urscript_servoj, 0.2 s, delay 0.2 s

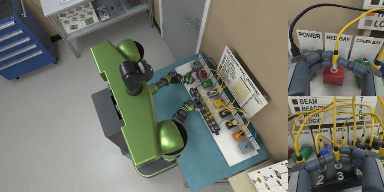R joints -51 -6 67 37 34 57, 489 39 918, 99 -14 0, -14 -99 1, 7, tips 0 -10 124, 12 14 130, -12 14 130. L joints 19 -6 72 103 -56 -24, 588 266 924, 99 8 -7, 8 -100 -1, 7, tips 0 10 123, 12 -14 130, -12 -14 131. Torso joints 749. Base. Camera 8 -379 2434, 6 40 -92, 92 -38 -11
servoj([-0.8977, -0.1004, 1.1778, 0.6525, 0.5876, 0.9951]) # right
rq_move(241) # right
set_thumb([0.000, -0.010, 0.124]) # right
set_index([0.012, 0.014, 0.130]) # right
set_middle([-0.012, 0.014, 0.130]) # right
servoj([0.3304, -0.1075, 1.2619, 1.7931, -0.9779, -0.4264]) # left
rq_move(242) # left
set_thumb([0.000, 0.010, 0.123]) # left
set_index([0.012, -0.014, 0.130]) # left
set_middle([-0.012, -0.014, 0.131]) # left
set_torso([0.749])
set_base([0.000, 0.000, 0.0000])

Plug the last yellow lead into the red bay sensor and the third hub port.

servoj([-0.8898, -0.0913, 1.1507, 0.6190, 0.5920, 1.0289]) # right
rq_move(255) # right
set_thumb([0.000, 0.001, 0.118]) # right
set_index([0.012, 0.001, 0.122]) # right
set_middle([-0.012, 0.001, 0.123]) # right
servoj([0.3319, -0.0975, 1.2343, 1.8034, -0.9834, -0.4464]) # left
rq_move(255) # left
set_thumb([0.000, 0.000, 0.117]) # left
set_index([0.012, 0.000, 0.121]) # left
set_middle([-0.012, -0.002, 0.124]) # left
